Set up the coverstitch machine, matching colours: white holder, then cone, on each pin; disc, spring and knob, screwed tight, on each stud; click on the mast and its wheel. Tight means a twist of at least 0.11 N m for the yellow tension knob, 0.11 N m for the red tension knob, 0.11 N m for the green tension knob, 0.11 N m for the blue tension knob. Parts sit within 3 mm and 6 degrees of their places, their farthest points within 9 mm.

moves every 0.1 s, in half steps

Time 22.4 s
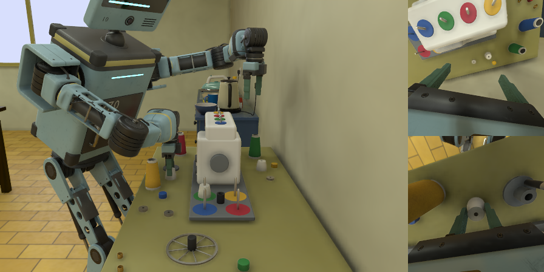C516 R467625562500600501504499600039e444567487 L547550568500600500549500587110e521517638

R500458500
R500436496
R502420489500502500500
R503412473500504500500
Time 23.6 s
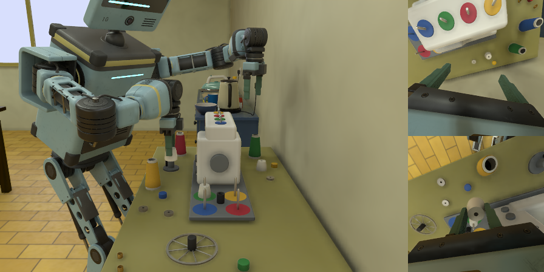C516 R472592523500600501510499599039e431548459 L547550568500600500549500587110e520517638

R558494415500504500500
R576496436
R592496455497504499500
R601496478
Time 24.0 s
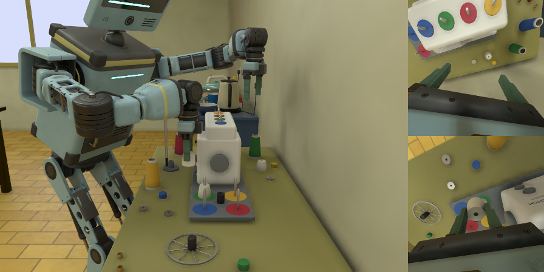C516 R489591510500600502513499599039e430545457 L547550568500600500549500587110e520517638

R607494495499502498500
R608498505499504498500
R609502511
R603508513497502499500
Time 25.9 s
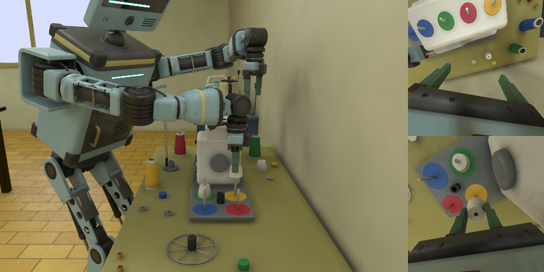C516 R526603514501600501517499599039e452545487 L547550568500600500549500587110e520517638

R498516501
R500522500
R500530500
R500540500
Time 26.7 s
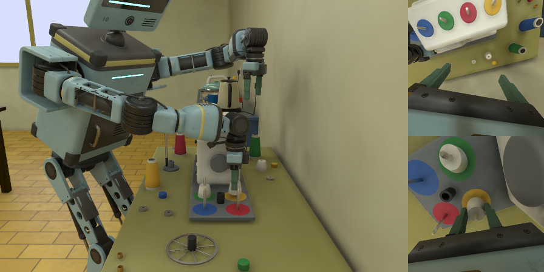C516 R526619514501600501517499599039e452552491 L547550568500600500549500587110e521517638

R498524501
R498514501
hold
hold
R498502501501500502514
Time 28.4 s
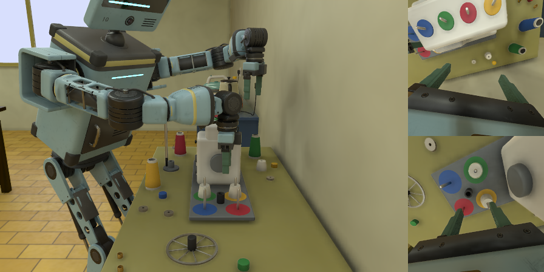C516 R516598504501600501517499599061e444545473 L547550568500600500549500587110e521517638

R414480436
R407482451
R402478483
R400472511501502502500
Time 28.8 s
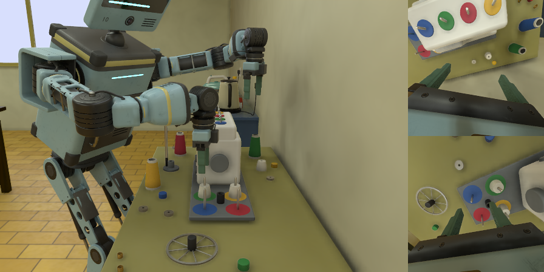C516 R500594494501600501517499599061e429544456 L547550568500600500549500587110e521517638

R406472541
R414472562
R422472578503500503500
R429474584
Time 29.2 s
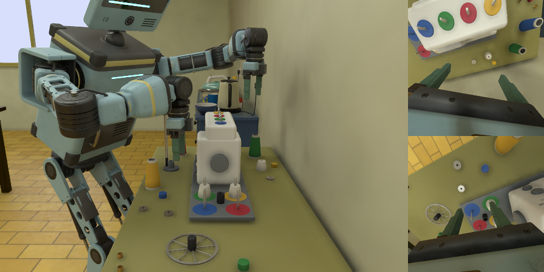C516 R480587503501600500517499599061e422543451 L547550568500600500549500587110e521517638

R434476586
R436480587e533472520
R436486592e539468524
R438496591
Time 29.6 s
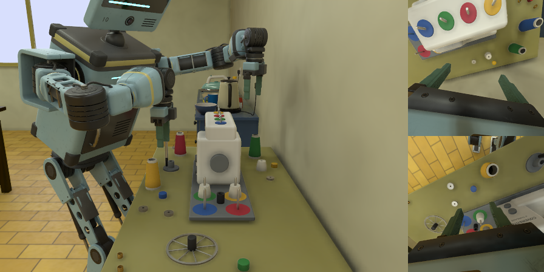C516 R464582524500600501517499598061e429539455 L547550568500600500549500587110e521517638

R440518586
R446540573
R463554550
R483560523
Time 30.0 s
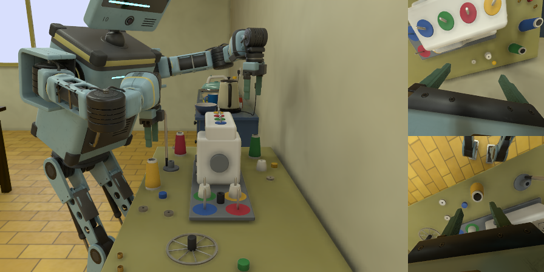C516 R453589539500600501517499598061e437544463 L547550568500600500549500587110e521517638

R494550507
R498534501
R500516500
R500504500
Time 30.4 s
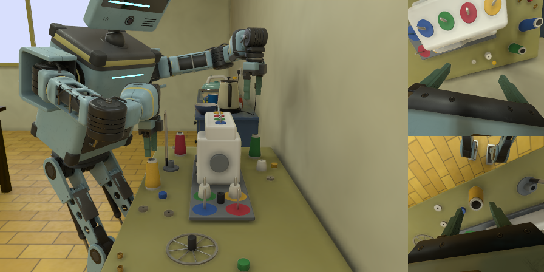C516 R452597540500600501517499598061e436549464 L547550568500600500549500587110e520517638

hold
hold
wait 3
R502518499
R504536499
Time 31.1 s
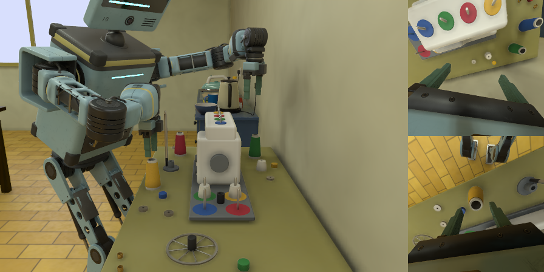C516 R452599540500600501517499598061e435550464 L547550568500600500549500587110e520517638

R501548497
R499550498
R498542501
R500528500
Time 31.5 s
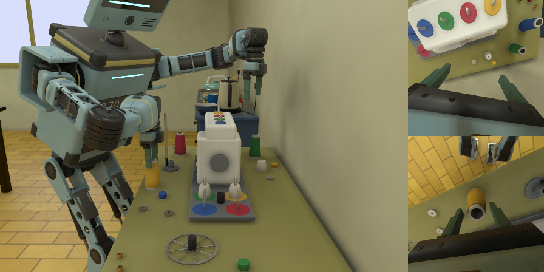C516 R452609540500600501518499598061e433556464 L547550568500600500549500587110e520517638

R500514500
R500504500
hold
hold
R500500500500498500460
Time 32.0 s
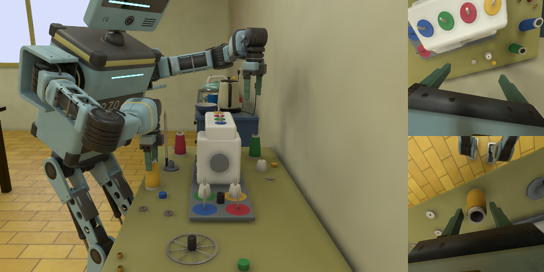C516 R452610540500600501518499598061e433557464 L547550568500600500549500587110e520517638

R500500500500498500460
R500500500500500500460
R500500500500500500460
R500500500500500500490
R500500500500500500490
R500500500500500500490
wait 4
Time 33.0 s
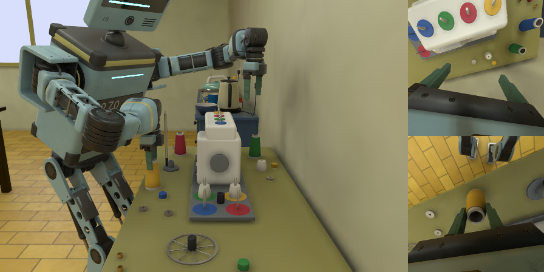C516 R452610540500600501517499599042e433557464 L547550568500600500549500587110e520517638

R500480500 L494498517500498500500e497494520
R505460496500502500500 L488496536500496500500e493484543
R518446480 L481494558500494500500e490488559
R532440460500504500500 L478494572500492500500e487500573
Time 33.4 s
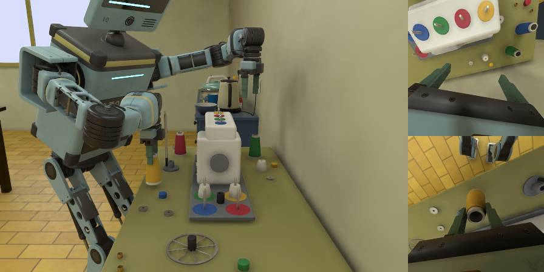C516 R454603538500600501518499598042e433552462 L545549575500600500546500589110e519515645

R546446440500504500500 L474494584500490500500e479508580
R556458426500504500500 L470496592501490502500e472510587
R563466421500504500500 L469494595501490502500e466506587
R565468423500504500500 L469492595500488500500
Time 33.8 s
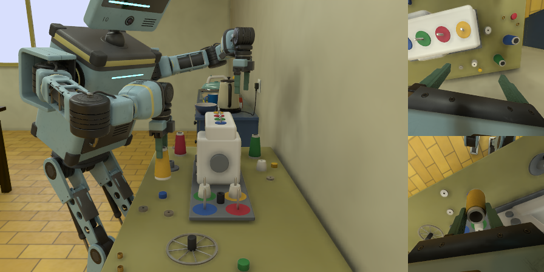C516 R463594525500600502520498598042e427544455 L540549592500600500540500591110e513516664

R571470427498504501500 L471494594500488500500
R578472435497504499500 L472496587501490502500
R588470450499504498500 L476496575501492502500
R594470465499504498500 L481498558502494499500
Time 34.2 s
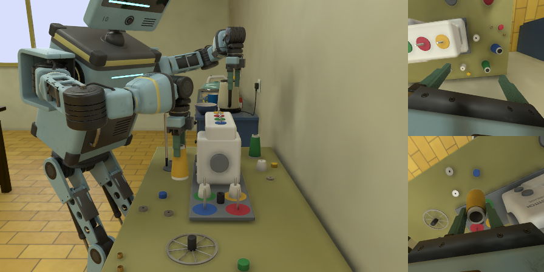C516 R482587510500600502523498597042e427539454 L533547613500600499532500595110e504519680

R599470480497504499500 L487500541502496499500
R603470496497504499500 L492500524501496502500
R604472511499504498500 L496502512
R604476517499504498500
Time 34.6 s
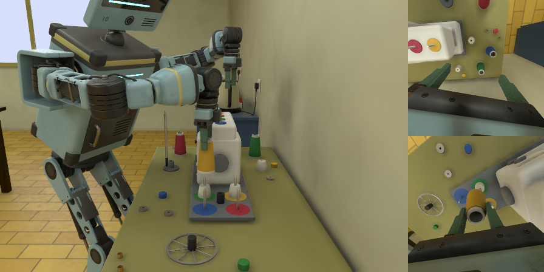C516 R504580508499600502526498596042e440534465 L530547619500600500530500596110e500521685

R601484520499504498500
R595494520499504498500
R575516517497504499500
R547536512
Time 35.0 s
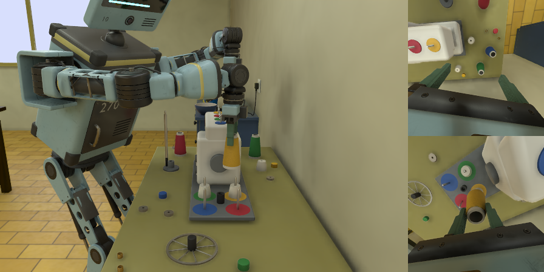C516 R522579512499600503529498596042e452531483 L530547620500600500530500596110e500521685

R522540507
R507530502499500498500 L499498498
R500514500
hold
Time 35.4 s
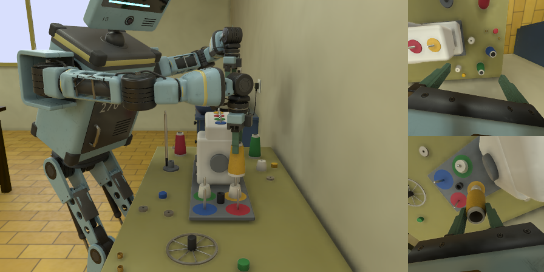C516 R526586513500600502529499596042e453534487 L530547619500600500530500596110e500521685

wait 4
R500500500
hold
hold
R498506501
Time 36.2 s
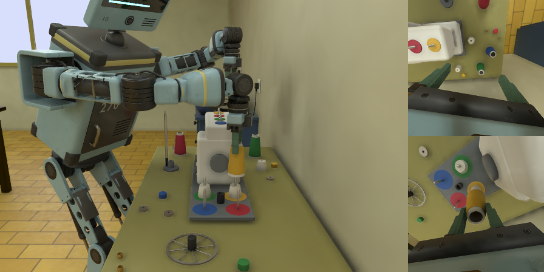C516 R526586513500600502529499596042e453534487 L530547619500600500530500596110e500521685

R497514503
R496516501
R498516501
R500522500
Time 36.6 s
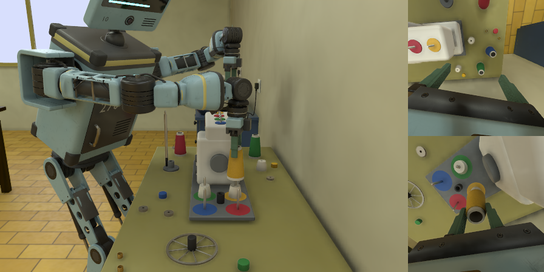C516 R526590514500600502530498596042e453536486 L530547619500600500530500596110e500521685

R500530500
R500540500
R500548500
R500550500
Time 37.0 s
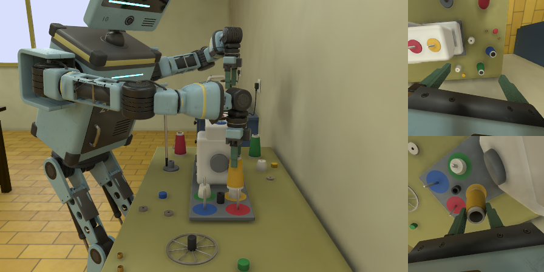C516 R526599514500600502530499595042e453540487 L530547619500600500530500596110e500521685

R500548500
R500536500
R500524500
R500512500
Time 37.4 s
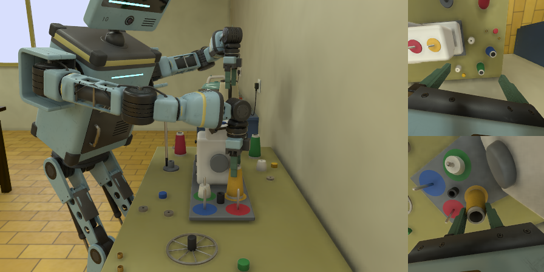C516 R526606514500600502530498595042e453544488 L530547619500600500530500596110e500521685

hold
hold
R500502500500500500514 L514516503500500500460
R500500500 L529534504500498500460
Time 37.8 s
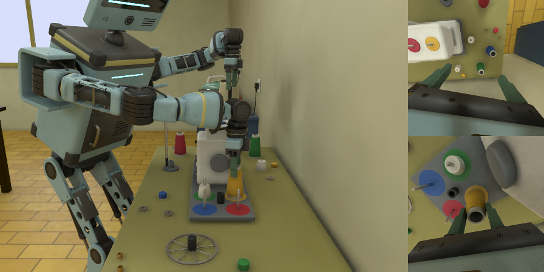C516 R526606514500600502530498595050e453545488 L532549620500600500529500596100e500521685

R500482500 L543552507500494500460
R497456499 L554564508499494498467
R486436490500502500500 L562574511499494498500
R471428479500506500500 L564582513500494500500
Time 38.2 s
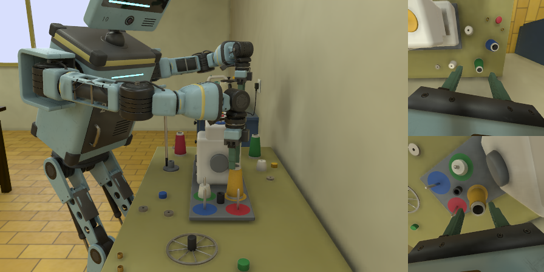C516 R524596512500600501531499595056e452541485 L545564622500600500525500597060e501525685

R448432464500508500500 L565586510500492500500
R431442451501510502500 L565586510499492498500e512512487
R419448442501510502500 L559586510499494498500
R417452441501510502500 L552586508501494497500
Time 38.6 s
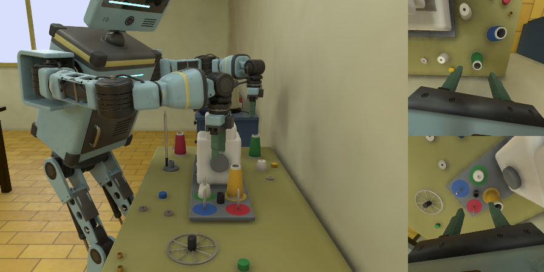C516 R509583501501600501537499593056e442535467 L558583625500600500520500598060e504528681

R416454439501510502500 L538580505501494497500
R417458441501510502500 L522568502499494498500
R416458439501510502500 L509550501
R413458438501512502500 L503532501
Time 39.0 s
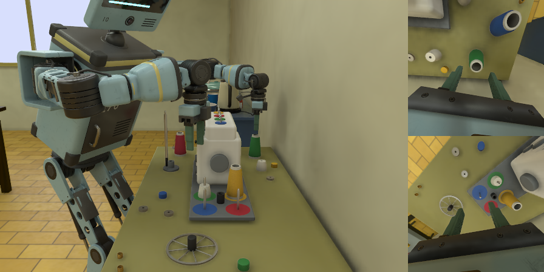C516 R491574488501600501544499590056e425532452 L562597625501600500517499599060e506532678

R414460440501510502500 L500514500
R413462438501510502500
R413462438501510502500
R413462438500510500500e407480466
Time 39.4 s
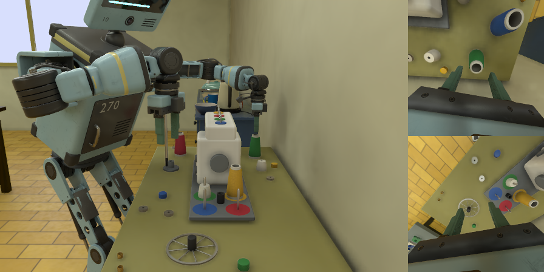C516 R472565474501600501551499586056e406529441 L562598625501600500517500599060e506533678

R416462439500510500500
R416462439501510502500
R416462439501510502500
R415462438501510502500
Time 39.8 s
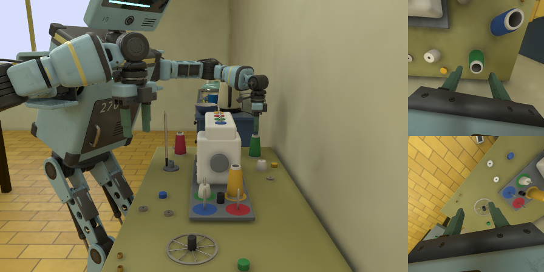C516 R454557461501600501557499582056e386526437 L562598625501600500517500599060e506533678

R416462439501510502500
R418462441499510503500
R430468449498508501500
R442476459500508500500
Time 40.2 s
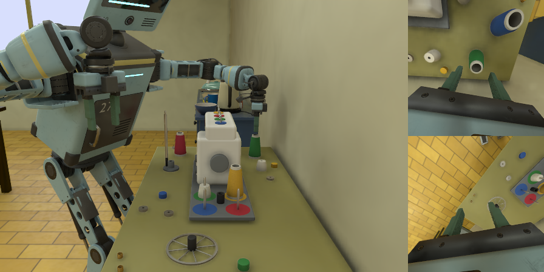C516 R437549449501600500563499578056e368525437 L562598625501600500517500599060e506533678

R460484472
R476492481501504502500
R490496491
hold
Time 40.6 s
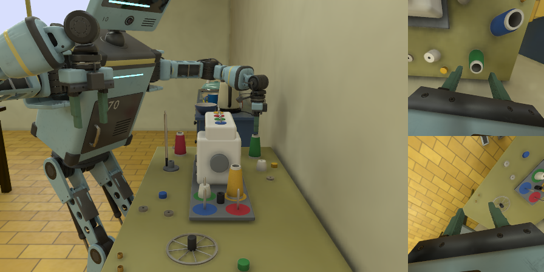C516 R432547445500600501564499576056e362525437 L562598625501600500517500599060e506533678

R500500500
hold
L500504500
L500520500
L501536502
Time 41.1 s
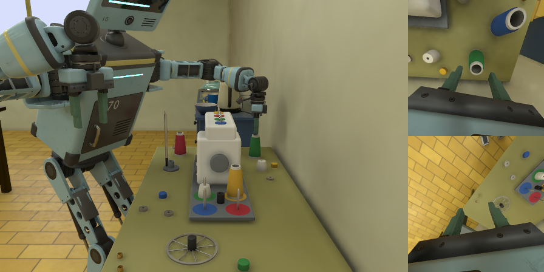C516 R432547445500600501564499576056e362525437 L562601625501600500517500599060e506533678

L501548502
L500554500
L500544500
L500528500
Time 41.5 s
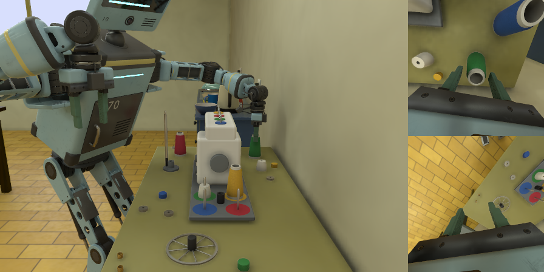C516 R433548445500600501564500576056e362525437 L562610626501600500517499599060e507536677

L500514500
hold
hold
L500500500500500500460
L500500500500500500460
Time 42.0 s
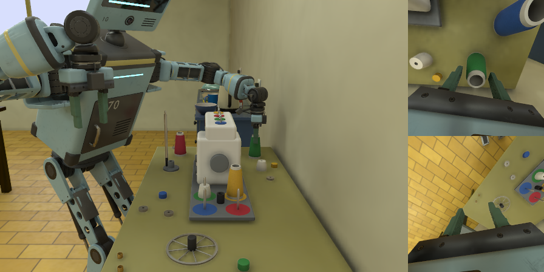C516 R433547445500600501564499576056e362525437 L562612626501600500517499599054e507537677

L500500500500500500460
L500500500500500500460
L500500500500500500490
L500500500500500500490
L500500500500500500490
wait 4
L498480501
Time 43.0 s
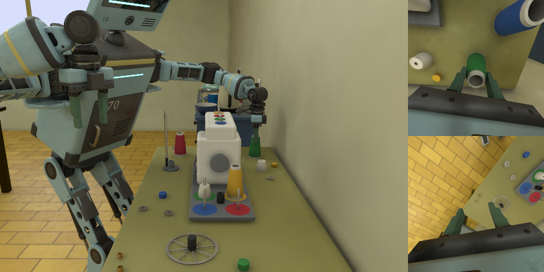C516 R433547445500600501564500576056e362525437 L562612626501600500517499599042e507537677

L496458500
L486438497
L472428493501500502500
L462418490e486472520
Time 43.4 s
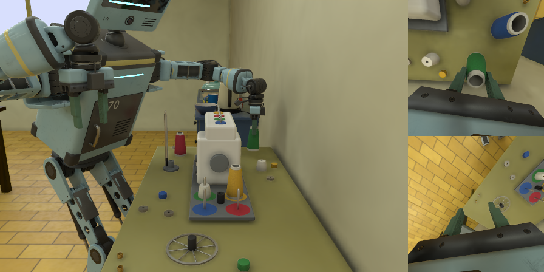C516 R433547445500600501564500576056e362525437 L560602625501600500517499599042e505534680

L456418491
L458428490
L465444492
L475462494
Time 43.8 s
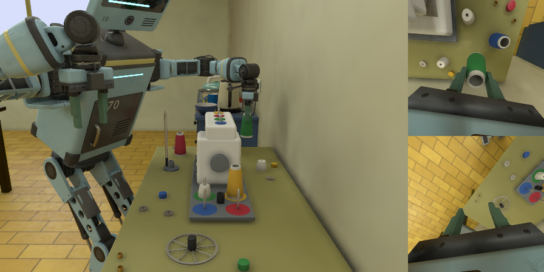C516 R432547445500600501564499576056e362525437 L550584623501600500517500599042e502529683

L484478497
hold
hold
hold
